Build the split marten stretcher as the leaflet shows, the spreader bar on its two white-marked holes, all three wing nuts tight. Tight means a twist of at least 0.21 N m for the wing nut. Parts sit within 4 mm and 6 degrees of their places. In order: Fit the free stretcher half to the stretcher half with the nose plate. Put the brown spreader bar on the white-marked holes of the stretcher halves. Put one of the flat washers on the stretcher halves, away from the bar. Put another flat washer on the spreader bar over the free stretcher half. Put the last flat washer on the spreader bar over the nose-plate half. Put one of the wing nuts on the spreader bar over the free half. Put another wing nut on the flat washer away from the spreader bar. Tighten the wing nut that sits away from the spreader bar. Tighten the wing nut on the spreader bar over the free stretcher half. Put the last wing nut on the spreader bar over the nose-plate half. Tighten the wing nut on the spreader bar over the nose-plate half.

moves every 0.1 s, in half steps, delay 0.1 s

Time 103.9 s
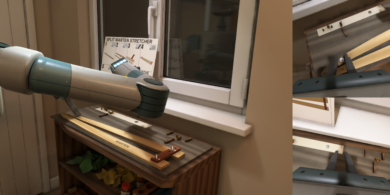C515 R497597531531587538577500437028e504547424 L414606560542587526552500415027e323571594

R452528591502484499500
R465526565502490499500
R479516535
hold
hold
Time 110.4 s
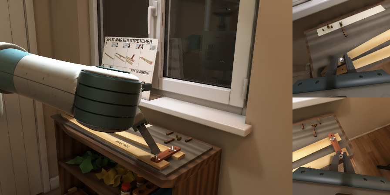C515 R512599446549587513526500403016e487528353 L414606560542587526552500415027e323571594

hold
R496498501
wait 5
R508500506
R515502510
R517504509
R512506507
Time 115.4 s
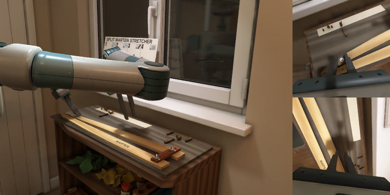C515 R485592512524597506586476546025e506535432 L414606560542587526552500415027e323570594

R436506629478394511500
R435508632480394510500
R433512634483392511500
R433516639485392513500
R431520641489392514500
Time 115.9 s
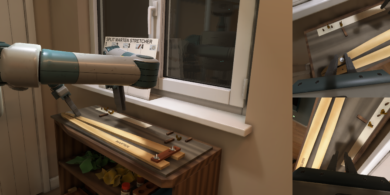C515 R472593539513599503532494595025e498533459 L414606560542587526552500415027e323570594

R430526644491396513500
R431532641495406512500
R435538634497420509500
R450538605500442506500
R465532573501466504500
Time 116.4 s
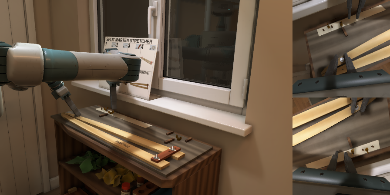C515 R458599568502600500464501593025e481534486 L414606560542587526552500415027e323570594

R482520539502484501500
R492510515
hold
hold
hold
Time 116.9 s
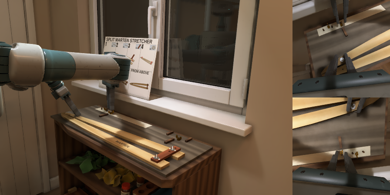C515 R454604577500600500450500587025e473535494 L414606560542587526552500415027e323570594

hold
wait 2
R503498495
hold
R503498495
hold
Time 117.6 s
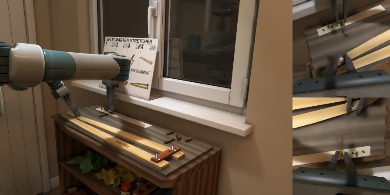C515 R454604577500600500450500587025e473535494 L414606560542587526552500415027e323570594

hold
hold
R499502498500490500500
R500508500500480500500
R500518500500480500500
R500526500500486500500
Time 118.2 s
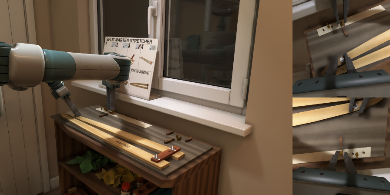C515 R454605577500600500445500584025e473536494 L414606560542587526552500415027e323570594

R499528498
R499526498
R499518498
hold
hold
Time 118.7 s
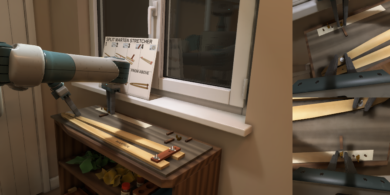C515 R454610578500600500441500581025e472538494 L414606560542587526552500415027e323570594

hold
R501498496500500500476
hold
hold
hold
hold
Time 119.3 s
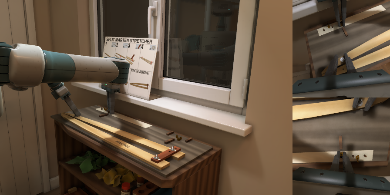C515 R454610578500600500441500581012e472539494 L414606560542587526552500415027e323570594

R501498496
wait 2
R503484495 L499486498
R505466490 L502472499
R521442467 L515456514498498501500
R542420438502498499500 L532448530497494503494
R565426403500494500500 L554452555494486508500
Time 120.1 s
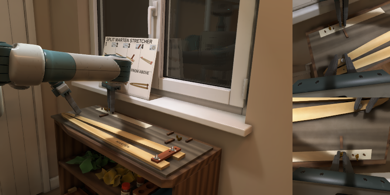C515 R455605576500600500441500581012e473537493 L415602561542587525553499415027e324569595

R580438382500492500500 L570464575491480511493
R590454367498492501500 L581480589489476514500
R594464360498492501500 L582492595489476514500
R595472357498490501500 L581506591491478513500
R597476355498490501500 L576516586493480511500
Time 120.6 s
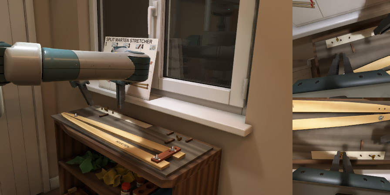C515 R472595552501600501437500578012e491531472 L430597577531592524564499423016e335562596

R597482355498490501500 L560522568496484507500
R597486355498490501500 L541522548
R597490355498490501500 L523516527
R595494355498490501500
R595498355498490501500
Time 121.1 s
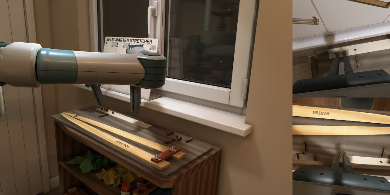C515 R492592523501600501432500573012e504529442 L440601589524594524570500429016e344560594

R595502355498490501500
R595506357498490501500
R595508357500492500500
R596512359500492500500
R594514360499492498500
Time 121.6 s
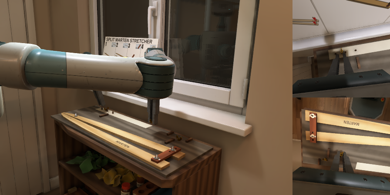C515 R512593495500600501427499568012e507529412 L440602589525594524570500429016e344560594

R589522365 L498498499
R582526376498494499500
R565526403
R545522433
R525512464
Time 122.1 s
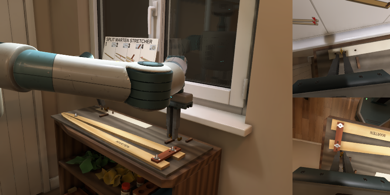C515 R529598470500600500424500565012e504530389 L440601589525594524570500429016e344560594

R509504483
hold
hold
hold
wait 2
R496498501
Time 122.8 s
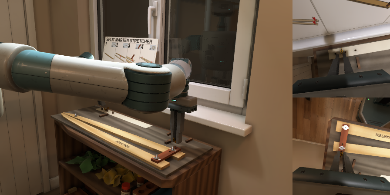C515 R531599467500600500424500565012e503530386 L440602589525594524570500429016e344560594

R495496504
hold
R494496502
hold
hold
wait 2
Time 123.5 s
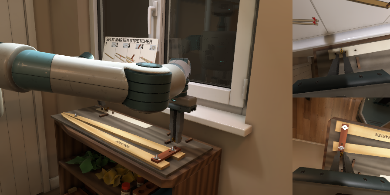C515 R531599467500600500424500565012e503530386 L440602589525594524570500429016e344560594

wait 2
R493500492502486499500 L506500507500502500500
R487502485502472499500e495496485 L514504511500506500500
R482504476500460500500e493496477 L516514512
R482504474500456500500e494496479 L511522509500504500500
R486504479500466500500e496498487 L506528505
R490504488500480500500 L501526502
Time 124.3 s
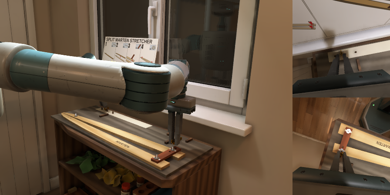C515 R529600464500600500414500550012e502530383 L443603591525594524568500427016e345560594

R494506495
R496506499 L498508501500500500484
R496506499
R498506499
R498504499 L498498499
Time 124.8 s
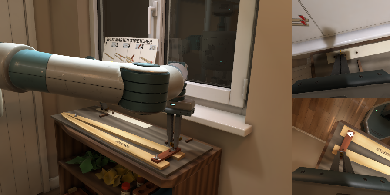C515 R528602463500600500409500542012e502530381 L443607591525594523568500427002e345562593

hold
hold
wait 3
L496486499
L493472498500504500500
L479456485499524504500
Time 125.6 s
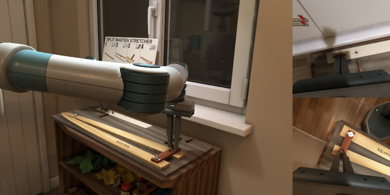C515 R528603463500600500409500543012e501530381 L443607591525594523568500427002e345562593

L460448470497546509500
L444454458496570514500
L434462453494586514500
L431476450493594512500
L430484448493598511500
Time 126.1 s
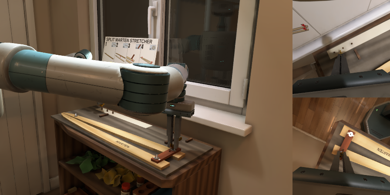C515 R528603463500600500409500543012e501530381 L436598585525596514541503409002e339556597

L430488448493600506500
L430492446492600502500
L430494446491600497500
L427498444492600494500
L425502443491598490500
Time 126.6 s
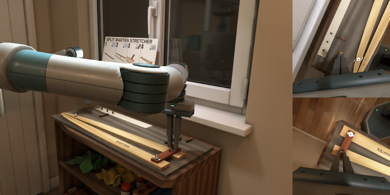C515 R528603463500600500410500543012e501530381 L422596575524597493474500403002e327553601

L423506444492594488500
L433510449492574488500
L447510461495550491500
L468508476496526495500
R498498501 L484504488
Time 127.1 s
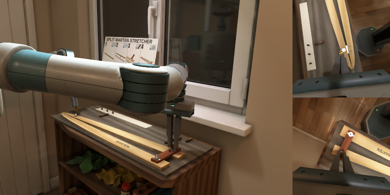C515 R528603463500600500410500543012e502530381 L409598564522594475425500434002e314555601

hold
hold
hold
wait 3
L504500493
L510502485
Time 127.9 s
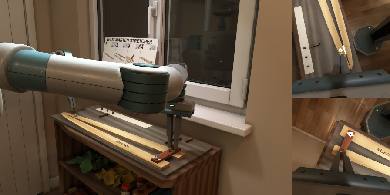C515 R528603463500600500409500543012e502530381 L407598563521594473422500438002e313555601

L515506479
L515506479
L510506485
L504506493
L501508496
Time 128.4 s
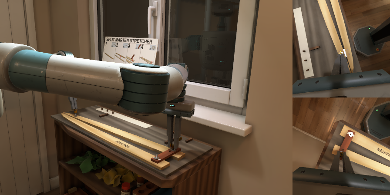C515 R528603463500600500410500543012e502530381 L410600560521594473422500438002e316557600

L498508499
L498508499
L498506501
L498504501
hold
